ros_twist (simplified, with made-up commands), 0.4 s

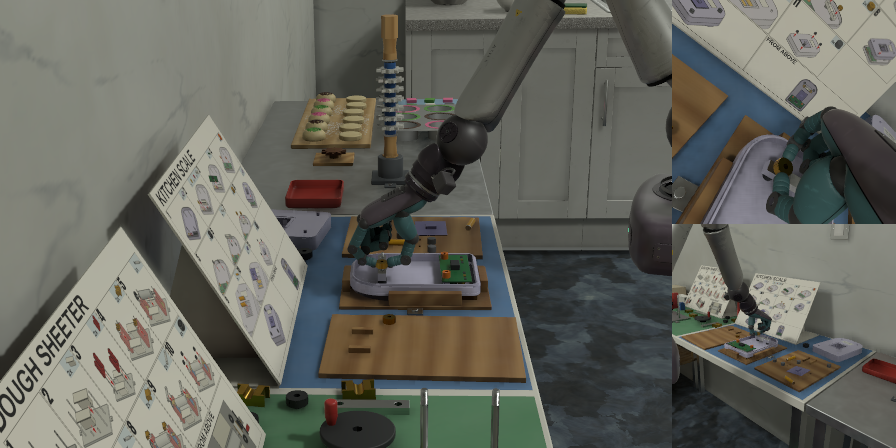R 516 196 43, 4 1 -100, 96 28 4, 5, tips 18 32 106, 18 61 108, 7 44 65, -10 41 58, -22 41 52. Base. Camera 60 1636 641, 33 -89 -33, -94 -34 -2

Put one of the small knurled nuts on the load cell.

twist: {linear: {x: 0.000, y: 0.001, z: -0.005}, angular: {x: 0.00, y: 0.00, z: 0.00}}
gripper: {position: 0.007}
thumb: {thumb_x: -0.001, thumb_y: -0.011, thumb_z: 0.004}
index: {index_x: -0.002, index_y: 0.013, index_z: 0.004}
middle: {middle_x: 0.000, middle_y: 0.000, middle_z: 0.000}
ring: {ring_x: 0.000, ring_y: 0.000, ring_z: 0.000}
little: {little_x: 0.000, little_y: 0.000, little_z: 0.000}
cmd_vel: {linear: {x: 0.000, y: 0.000}, angular: {z: 0.000}}
